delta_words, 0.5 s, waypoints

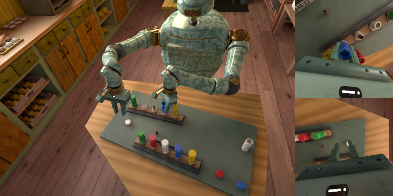R -193 630 504, -6 99 -16, -93 0 36, 28. L 11 727 584, -17 98 -8, -41 0 91, 27. Base. Camera 808, -8 74 67, 99 11 0

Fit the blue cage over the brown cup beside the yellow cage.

R near 1 L left 1 down 3 cw 2 close 2 B500500500
